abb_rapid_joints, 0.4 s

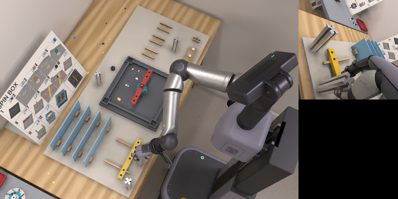R joints 82 3 77 112 -140 -79 89, 349 191 100, 0 0 -100, 88 48 0, 24, tips 13 20 105, 20 56 106, 5 57 105, -9 34 55. Torso joints 799. Base. Camera 227 587 1608, 13 -40 -91, -90 -43 6
MoveAbsJ [82.1,2.8,77.5,112.3,-139.9,-78.6,89.3], vmax, fine, tool0;
g_MoveTo 23.9;
Set_thumb [12.9,20.0,104.6];
Set_index [20.1,55.9,105.6];
Set_middle [5.4,57.1,105.4];
Set_ring [-8.5,33.7,55.0];
Set_torso [798.7];
Set_base [0.0,0.0,0.0];

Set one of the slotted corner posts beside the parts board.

g_MoveTo 6.2;
Set_thumb [12.4,25.1,103.8];
Set_index [19.8,50.7,104.9];
Set_middle [5.4,50.3,105.5];
Set_ring [-8.6,33.8,54.5];
Set_base [0.1,-0.2,0.0];
